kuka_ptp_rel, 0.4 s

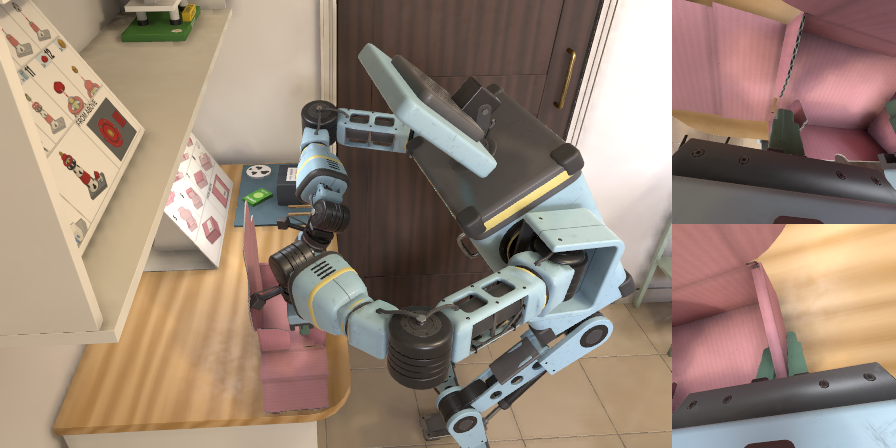R joints 130 28 -109 118 57 -79 105, 522 -107 23, 48 -7 -87, -15 -99 -1, 10. L joints 127 29 -97 95 -80 80 -123, 518 93 53, -10 -13 -99, -12 -98 14, 0. Torso joints 299. Base. Camera 631 909 915, -18 -79 -58, -98 22 0

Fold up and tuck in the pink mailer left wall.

R: PTP_REL {A1 -0.02, A2 0.03, A3 -0.01, A4 -0.05, A5 -0.01, A6 0.06, A7 -0.05}
R: GRIP(8.6)
L: PTP_REL {A1 0.01, A2 8.35, A3 0.28, A4 -0.20, A5 -2.60, A6 0.97, A7 -8.30}
L: GRIP(0.2)
